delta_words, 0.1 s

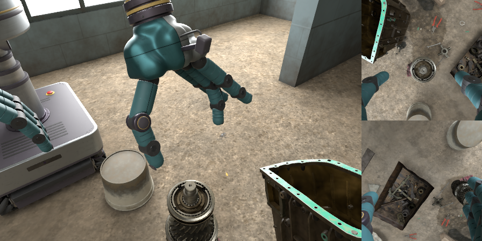R -434 354 360, 0 100 0, 82 0 57, 202, tips 0 -119 232, 37 116 235, 0 116 235, -37 116 235. L 3 340 395, 25 93 -27, -73 0 -68, 156, tips 0 94 232, 37 -161 209, 0 -91 235, -37 -161 209. Camera 1004, -3 61 79, 100 4 0

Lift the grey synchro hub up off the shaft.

R down 19 tipaway 0 L left 1 down 20 tipaway 0 open 1t500500500i500496496m500500500r500496496
